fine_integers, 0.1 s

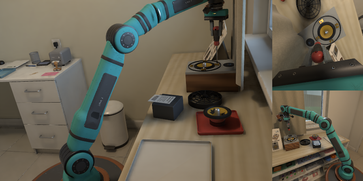R 669 602 299, 0 0 -100, -95 30 0, 31. Camera 740 -870 641, -33 86 -39, 94 30 -13
66928,60168,29900,18554,-25346,-16,3138

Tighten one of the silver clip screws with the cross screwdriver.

66997,60206,29531,18195,-25609,12,2163
